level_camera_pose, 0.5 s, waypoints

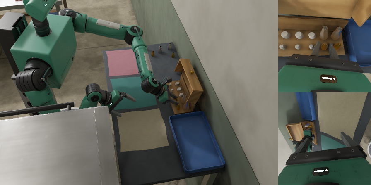R -70 1134 890, 71 69 12, -65 71 -25, 110. L 206 1232 1019, 75 66 3, 2 2 -100, 31. Base. Camera 2126, 0 75 66, 100 0 0
R482783472571569512435571475110 L552808505575566503502502400031 B500500500

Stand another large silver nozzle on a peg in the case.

L550805504575566503503502400029
